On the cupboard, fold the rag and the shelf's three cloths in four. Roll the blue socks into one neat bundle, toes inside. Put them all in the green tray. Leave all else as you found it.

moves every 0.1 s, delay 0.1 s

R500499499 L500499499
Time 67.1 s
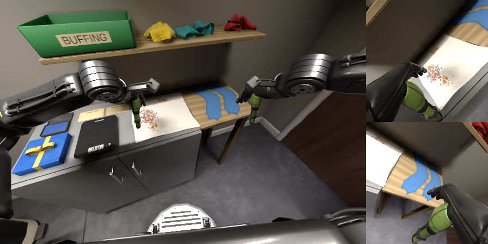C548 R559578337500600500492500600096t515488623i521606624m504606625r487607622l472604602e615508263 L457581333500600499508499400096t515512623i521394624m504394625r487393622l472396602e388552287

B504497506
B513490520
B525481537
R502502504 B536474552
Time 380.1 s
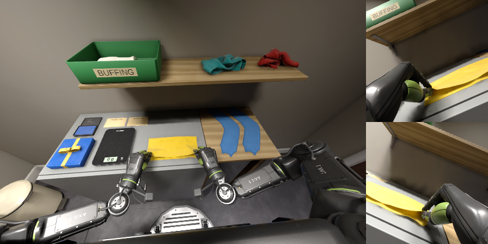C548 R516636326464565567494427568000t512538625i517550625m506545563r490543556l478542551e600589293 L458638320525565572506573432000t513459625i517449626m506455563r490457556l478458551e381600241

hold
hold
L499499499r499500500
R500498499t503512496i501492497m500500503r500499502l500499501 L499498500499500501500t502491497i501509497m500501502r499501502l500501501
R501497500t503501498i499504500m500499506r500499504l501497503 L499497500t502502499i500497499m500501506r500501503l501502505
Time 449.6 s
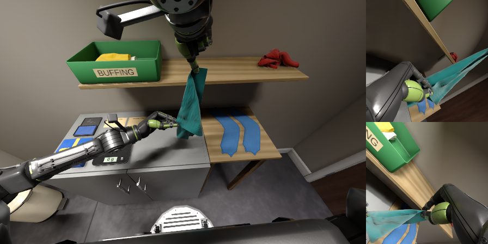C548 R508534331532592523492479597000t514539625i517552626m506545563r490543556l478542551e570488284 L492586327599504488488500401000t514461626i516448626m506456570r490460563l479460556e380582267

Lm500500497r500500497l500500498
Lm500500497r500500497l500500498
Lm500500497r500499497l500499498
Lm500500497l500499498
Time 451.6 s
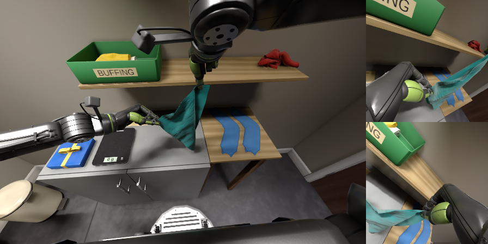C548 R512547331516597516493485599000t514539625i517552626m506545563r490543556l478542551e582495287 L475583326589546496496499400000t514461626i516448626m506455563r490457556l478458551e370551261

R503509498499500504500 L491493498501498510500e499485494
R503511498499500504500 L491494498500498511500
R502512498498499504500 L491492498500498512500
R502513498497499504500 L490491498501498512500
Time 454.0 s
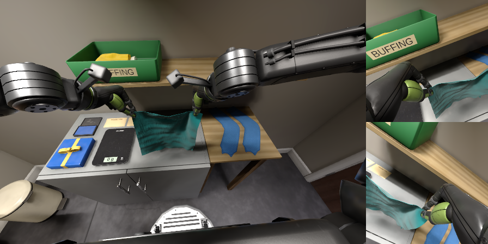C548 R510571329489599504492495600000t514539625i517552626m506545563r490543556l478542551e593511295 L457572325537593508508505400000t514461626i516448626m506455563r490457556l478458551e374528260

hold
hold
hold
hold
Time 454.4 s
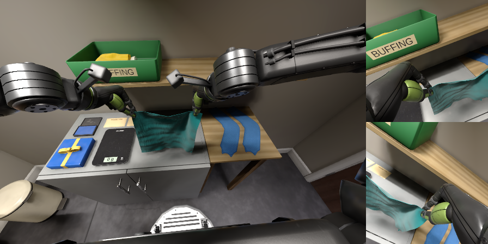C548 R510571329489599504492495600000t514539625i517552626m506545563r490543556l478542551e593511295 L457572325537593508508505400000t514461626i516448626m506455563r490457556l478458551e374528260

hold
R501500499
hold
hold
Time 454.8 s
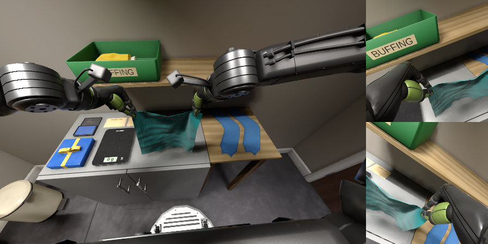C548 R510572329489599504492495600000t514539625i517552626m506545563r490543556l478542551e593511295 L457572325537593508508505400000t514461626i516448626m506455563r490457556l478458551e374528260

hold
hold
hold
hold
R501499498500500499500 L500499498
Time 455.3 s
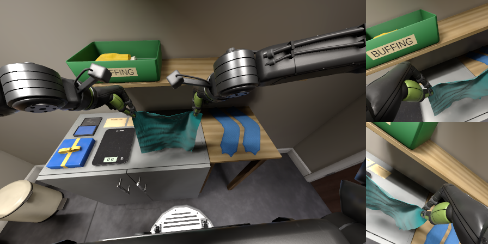C548 R510572329489599504492495600000t514539625i517552626m506545563r490543556l478542551e593511295 L457572325537593508508505400000t514461626i516448626m506455563r490457556l478458551e374528260

R501499496499500499500 L500500496499500500500
R501499494498500498500 L501500494498500499500
R501500492498500496500e494493499 L501501492498500499500
R501501490498500496500e493492499 L501502490497500499500
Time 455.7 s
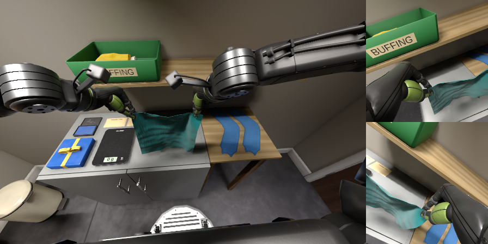C548 R511572328491600502492497600000t514539625i517552626m506545563r490543556l478542551e593510295 L457572324538592506508503400000t514461626i516448626m506455563r490457556l478458551e374528259

R501501489497500495500 L500502489496500499500
R502502489496500495500 L500503489496500499500
R502502489497499496500 L501504490497500499500
R502503490497499496500 L501504490497500499500
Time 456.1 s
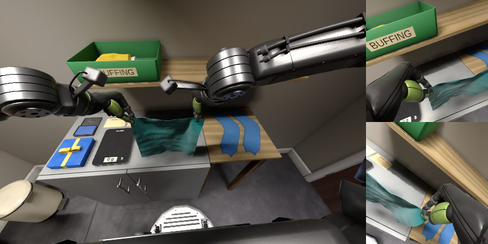C548 R511573324498600498492502600000t514539625i517552626m506545563r490543556l478542551e590507295 L457574319539592501508498400000t514461626i516448626m506455563r490457556l478458551e373529257

R502503491497500496500 L501504491497500499500
R501503494498500497500 L501505493498500499500
R501504496499500498500 L501506496
R501508500 L501508500e499500500
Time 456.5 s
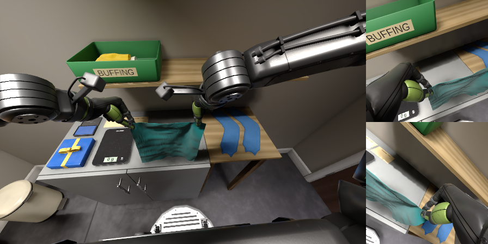C548 R512575320504600494492506599000t514539625i517552626m506545563r490543556l478542551e587506295 L457576316541591498508494400000t514461626i516448626m506455563r490457556l478458551e372531256

R500511504501500500500 L501511504
R500515509502500501500 L500515509502500500500
R500517512504500501500 L499518513504500500500
R500519514504500501500 L499519515504500501500
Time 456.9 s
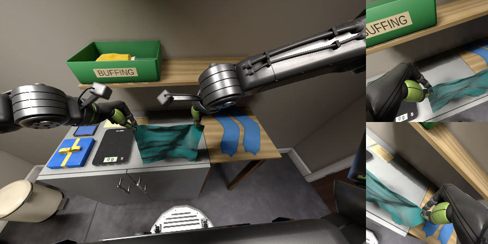C548 R512580322504600495492505600000t514539625i517552626m506545563r490543556l478542551e586508298 L457581318541591499508495400000t514461626i516448626m506455563r490457556l478458551e372532258

R499520515504500500500e493509510 L500519515504500501500
R499520516505500500500e492509510 L500519516505500500500
R499519516505500501500e494511509 L499519516505500500500
R499519517506500501500 L499519518506500501500
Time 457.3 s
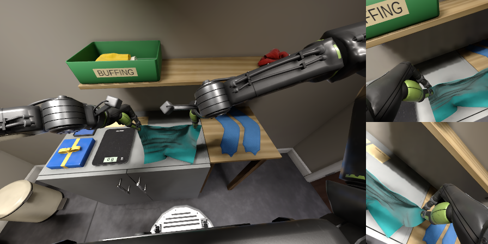C548 R511589330504600501492499600000t514539625i517552626m506545563r490543556l478542551e583513302 L457590325541591504508501400000t514461626i516448626m506455563r490457556l478458551e373535262

R500519518506500501500 L499519519506500501500
R500520519506500501500 L499519520506500500500e504509512
R499520520506500501500 L499519520507500500500
R499520520507500501500 L499519520507500501500
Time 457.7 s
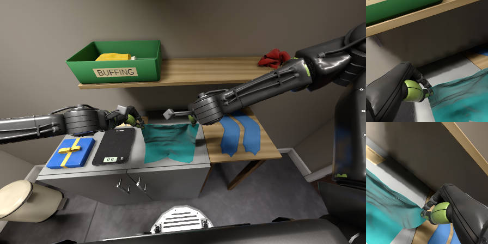C548 R510598339503599510492491599000t514539625i517552626m506545563r490543556l478542551e581519307 L456599334540591512507509401000t514461626i516448626m506455563r490457556l478458551e374540267

R499520519506500501500 L499520520506499501500
R499520519506500501500e492516509 L499519520506500500500
R499520519506500500500 L499519519506500500500
R499520519506500500500 L499520519506500501500
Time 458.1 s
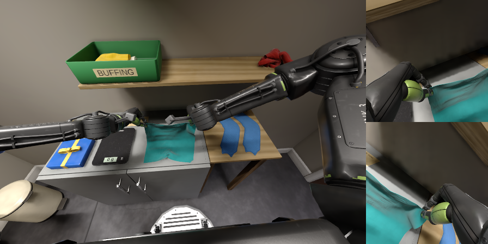C548 R510607348502598519492482598000t514539625i517552626m506545563r490543556l478542551e578527311 L455608344539590520507518402000t514461626i516448626m506455563r490457556l478458551e376546272

R499520520506500501500e497526508 L499521520506500501500
R499520520505500501500e500532507 L500519520505500500500
R500519519505500501500e500527505 L500518520505499500500
R500517518504500501500e496518504 L500517519504500500500
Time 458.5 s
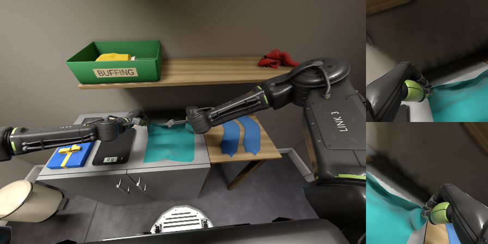C548 R509618359502596527492473596000t514539625i517552626m506545563r490543556l478542551e576538314 L454619355539588528507527404000t514461626i516448626m506455563r490457556l478458551e379554276

R499515518504500501500 L499515517504500500500
R498514518 L499512518e509510510
R499513517502500500500e496519503 L498513518502500500500e510509511
R499511519502500500500e498522502 L499511519502500501500
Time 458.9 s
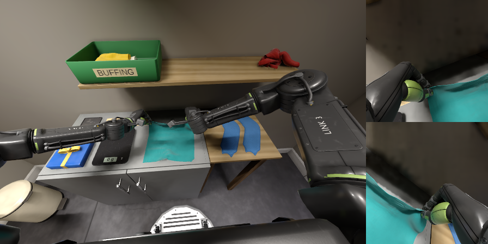C548 R508625368501595532492469595000t514539625i517552626m506545563r490543556l478542551e574545316 L454626363539587532507531405000t514461626i516448626m506455563r490457556l478458551e383560280

R499512519502500501500 L499511518
R500510517502500501500 L500509517502500500500
R499508514 L500508514
R499505510501500500500 L499505510
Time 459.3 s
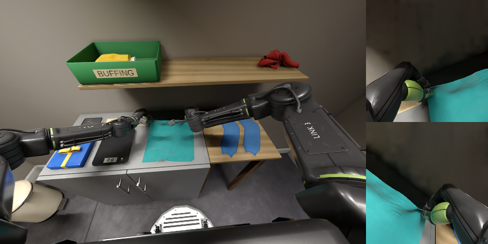C548 R507631376501594533492467594000t514539625i517551626m506545563r490543556l478542551e572553316 L453632371538586533507533406000t514461626i516448626m506455563r490457556l478458551e387565284

R500503506 L500503506501499500500
R501501502 L500501502
hold
R501499499501500500500
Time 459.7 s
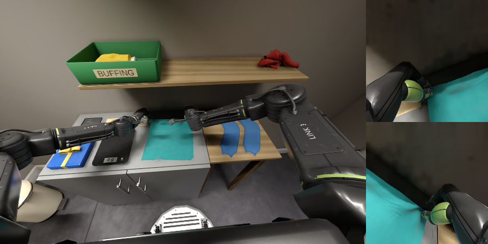C548 R507632378501594534492466594000t514539625i517551626m506545563r490543556l478542551e571555317 L453634374538586534508534406000t514461626i516448626m506455563r490457556l478458551e389568285

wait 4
R500498499
hold
hold
R500499500
hold
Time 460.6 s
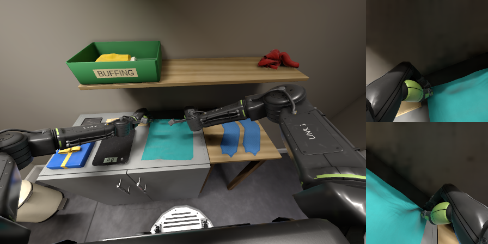C548 R507632378501594535492466594000t514539625i517551626m506545563r490543556l478542551e571555317 L453634374538586534508534406000t514461626i516448626m506455563r490457556l478458551e389568285

hold
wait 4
R501496497500500501500 L501496498501500501500
R501494494501500502500 L501494495
R501491491502499504500 L501491492502500502500
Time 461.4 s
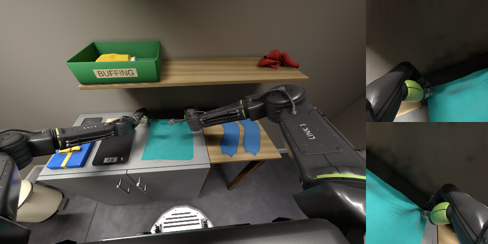C548 R507632378501594534492466594000t514539625i517551626m506545563r490543556l478542551e571555317 L453633374538586535507535406000t514461626i516448626m506455563r490457556l478458551e389567285

R501489488502499505500 L501488489503499503500
R501487487503499505500e510494498 L501486487503499503500
R501486485503499505500 L501487486503500503500e493492495
R501488484503499504500 L500489485503500503500
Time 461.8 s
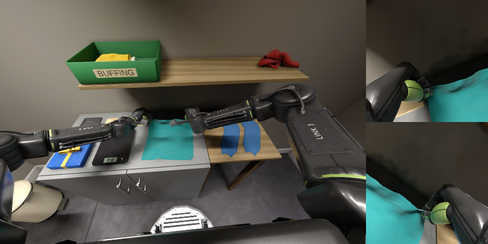C548 R507627374494592538493462592000t514539625i517551626m506545563r490543556l478542551e575554316 L453628370534586538507538408000t514461626i516448626m506455563r490457556l478458551e386566283

R500490484503499503500 L500489485504500502500
R500495483503500501500 L500494484503500501500
R500495483504500501500 L500495485503500500500
R500495482504500500500 L500496484504500500500
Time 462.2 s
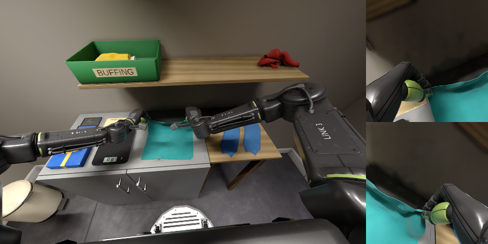C548 R506623367490590542494457590000t514539625i517551626m506545563r490543556l478542551e579553315 L452624364531585543506543410000t514461626i516448626m506455563r490457556l478458551e382564279

R500495481503501500500 L500496482504501500500
R499496480504501501500e497502501 L500496481504501500500
R499497480504501501500 L500497481504501500500
R499498479504501500500 L500498480504501501500
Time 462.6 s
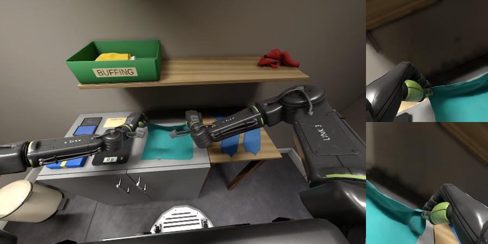C548 R506621360490587548495452587000t514539625i517551626m506545563r490543556l478542551e579554315 L452622357532582547505548413000t514461626i516448626m506455563r490457556l478458551e379566274

R500499478504501500500 L500499479505501501500e494503489
R500500477505501500500 L500500479505501500500
R500502476506501500500e491512502 L500502478505501500500
R499504475506500500500 L500505477506501500500
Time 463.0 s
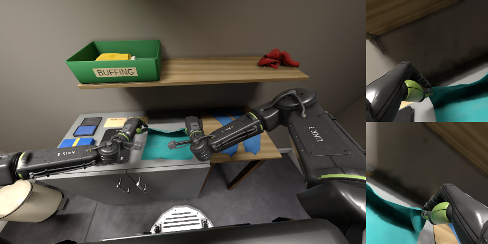C548 R506621351490584554496446584000t514539625i517551626m506545563r490543556l478542551e578558315 L452622348532579553504554416000t514461626i516448626m506455563r490457556l478458551e376568268

R499506474506501500500e492522500 L500507476506501500500
R499507474506501501500e494531496 L500508476506501500500
R500508475506501501500e496533494 L500508476506501500500
R500509477506501500500e496532493 L501508478506501500500
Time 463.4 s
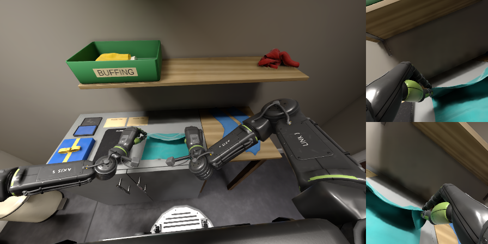C548 R505623340491579561497438579000t514539625i517551626m506545563r490543556l478542551e574568315 L451625338532574559502562421000t514461626i516448626m506455563r490457556l478458551e374572262

R500509478505501500500e497532491 L501509479505501500500
R499509480505500501500e498530489 L500510481504501500500
R500510481504500501500e499528488 L500511482504501500500
R500512482504501500500e499528487 L501512483504501500500
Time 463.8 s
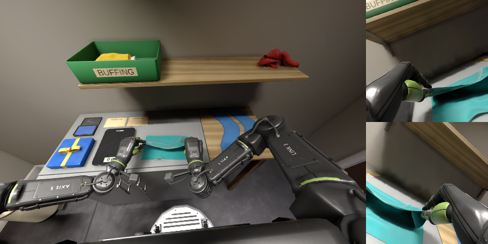C548 R504627330491573567498432574000t515539625i517551626m506545563r490543556l478542551e573582311 L451629330533569564501568426000t514461625i516448626m506455563r490457556l478458551e373576258

R500513482504501500500e498529485 L501513484504501500500
R500513484504501500500e499525486 L500513485503500500500
R500512486503500500500e501522486 L500512487503500500500
R501509490502500500500e502516488 L501509491
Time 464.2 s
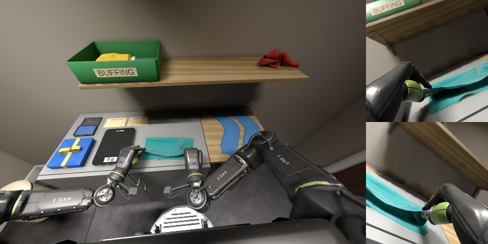C548 R504633324492570571499429570000t515539625i517551626m506545563r490543556l478542551e572594305 L450634324533566567501571430000t514461625i517448626m506455563r490457556l478458551e374580256

R501506493e502510492 L501506494501501500500
hold
L501500498
hold
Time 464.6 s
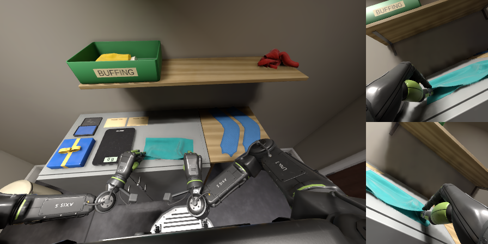C548 R504636320492568573499427568000t515539625i517551626m506545563r490543556l478542551e572599301 L450638320534564569500573432000t514461625i517448626m506455563r490457556l478458551e375582256

hold
hold
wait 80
R501499499501502499500e501506495
R501499500501504498500e502513490 L500499499
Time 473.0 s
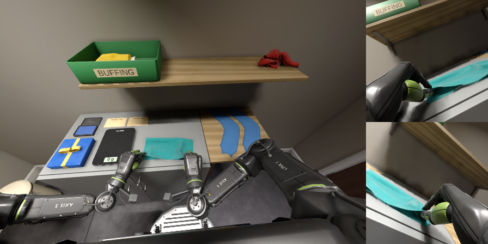C548 R504636320492568573499427568000t514539625i517551626m506545563r490543556l478542551e572599301 L450638320534564569500573432000t514461625i517448626m506455563r490457556l478458551e375582256

R501499500502506496500e502519484
R501499501502507495500e500522480 L500499499500499500500
R501499501502508494500e498522478 L499498499
R501500501502508494500e496521478
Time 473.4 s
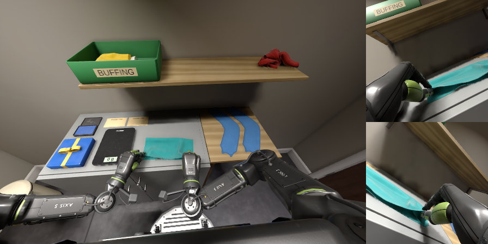C548 R505636321504567574501426567000t514539625i517551626m506545563r490543556l478542551e573606295 L450638320533564569501573432000t514461625i517448626m506455563r490457556l478458551e375582256

R501500501502506495500e496516483 L500499499501500501500
R501499500502504497500
R501499500e498505494
hold
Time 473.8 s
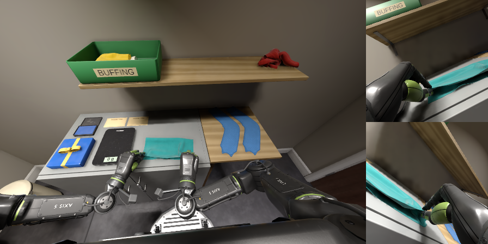C548 R505636321515565575501425566000t514539625i517551626m506545563r490543556l478542551e571613288 L450638320533564570500574432000t514461625i517448626m506455563r490457556l478458551e375582256

hold
R501499499500500500500
hold
R501499500
hold
R501499500500501500500t502514495i502489496r500500501l500500501 Lt502486495i502511496m500500501r500500501
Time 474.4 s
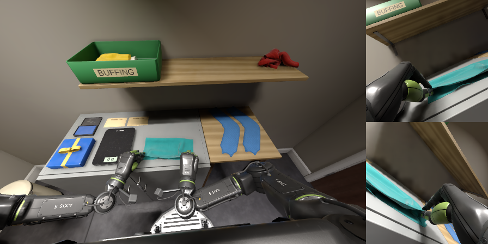C548 R505636322515565575501424565000t514539625i517551626m506545563r490543556l478542551e571614287 L450638320533564570501574432000t514461625i517448626m506455563r490457556l478458551e375582256

R501498500t501507497i501496498m500499505r500498503e500503496 L501498500499500499500t502493497i501504498m500501505r500501504l501502502
Rt501496499i499508500m500500506r500499505l501499504e502504494 L500497500t501505499i499493500m500501509r500502508l500501504
R502497500t500493499i498511500m500498508r500499505l501498505e503503494 L500497500t501508499i499490499m500499507r500501505l500501505
R502497500500500500500t500491500i498512500m500500507r500499504e503503494 L501497500t501509500i498489500m500500506l500501504
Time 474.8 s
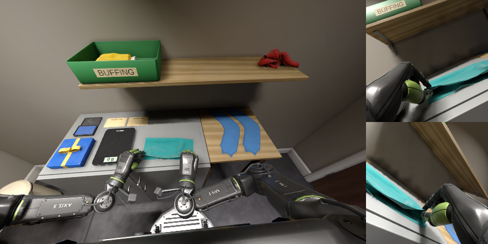C548 R505636322516565574502425566000t515537624i516555625m506544568r490542560l478541554e571615286 L449637320534564569501573431000t514462624i516445625m506456570r490459562l478460554e374581255

R502498500t500491500i499510500m500499504r500500502e502504494 L501497500t500509500i499491500r500500502l500500502
R501498500i499505500m500500502r500500502l500500502e502503495 Ll500500502
Ri500502500r500500502 L501498500
Rr500500502l500500502 Lr500500502l501501502
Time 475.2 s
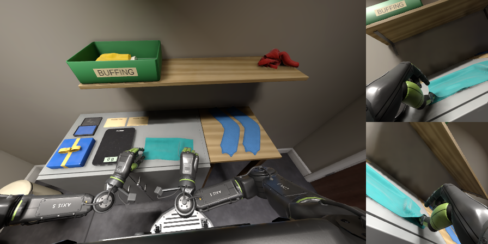C548 R505635322516565574502425566012t515528624i515566625m506543574r490541564l478540557e572616283 L449637320534564569501573432012t515472624i515435625m506456574r490459564l478460558e374581255

Rr500500502 Ll501500501
R501499498r500499501 L501499498r500501501
R502499496500499501500r500499501l501499501e504503495 L500499496l500500501
R503498492500497502500e509505489 L498498492500499501500
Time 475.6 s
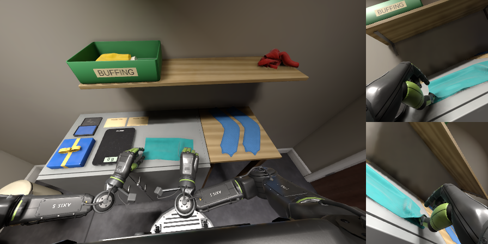C548 R505635322516565574502425566012t515527624i515566625m506543574r490540566l478540559e572616283 L449637320534564569501573432013t515473624i515434625m506456574r490460566l479461559e374581255

R504497488499496502500e513506484 L497497489499498501500
R505497486499495503500e515505482 L497496487499498501500
R506496485499495504500e517504481 L497496487499498502500
R506496487499495504500e517502483 L497496489499499502500
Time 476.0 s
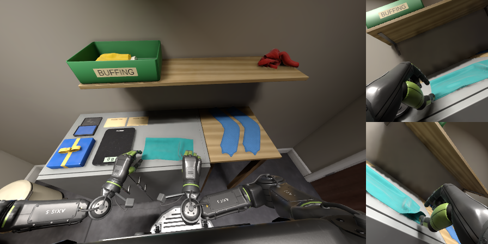C548 R507634317508567574500426567012t515527624i515566625m506543574r490540566l479539560e578618277 L447636315531566569502572431013t515473624i515434625m506456574r490460566l479461560e373580253

R506496491499494504500e517499487 L498495492499499501500
R508494498498494504500e520496490 L499494496497500502500
R511491505496495505500e524491495 L501491501495501502500
R517488512493494505500 L501487505493502503500
